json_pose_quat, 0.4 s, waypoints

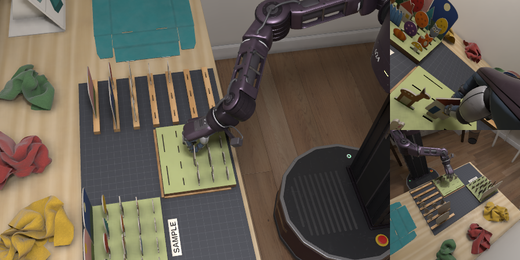R 621 68 95, 8 -1 -100, 99 -10 8, 0, tips 14 32 104, 14 44 106, 5 37 57, -8 34 51, -18 34 46. Base. Camera 727 744 1206, -9 -55 -83, -99 16 0
{"arm": {"position": [0.621, 0.068, 0.095], "rotation": [0.031, 0.740, 0.672, 0.028], "gripper": 0.000, "thumb": [0.014, 0.032, 0.104], "index": [0.014, 0.044, 0.106], "middle": [0.005, 0.037, 0.057], "ring": [-0.008, 0.034, 0.051], "little": [-0.018, 0.034, 0.046]}, "base": [0.000, 0.000, 0.000]}

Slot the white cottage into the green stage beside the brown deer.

{"arm": {"position": [0.618, 0.068, 0.092], "rotation": [0.033, 0.739, 0.672, 0.024], "thumb": [0.015, 0.038, 0.103], "index": [0.015, 0.039, 0.104], "middle": [0.005, 0.037, 0.058]}}
